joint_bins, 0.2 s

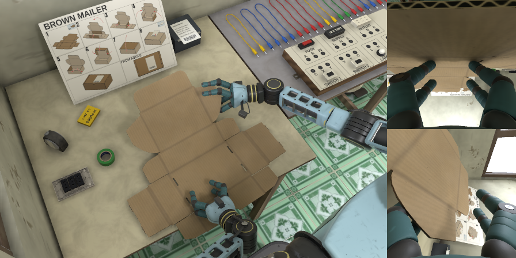R joints 40 11 -37 45 124 -42 -100, 655 -13 109, 50 85 -14, 7 12 99, 82, tips 18 -51 131, 19 48 131, -19 47 131, -19 -47 131. L joints 29 54 -93 124 -33 -73 12, 400 160 31, 85 -2 -52, 2 100 -1, 52, tips 18 35 131, 19 -33 131, -19 -35 131, -19 35 131. Torso joints 757. Base. Camera 94 435 1098, 42 -30 -86, -53 -85 3

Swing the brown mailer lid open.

120 131 138 133 148 101 111 185 128 128 128 128 128 128 128 128 128 128 128 128 128 128 128 127 128 128 128 149 128 128 128 128 127 128 128 128 128 128 128 128 128 128 128 128
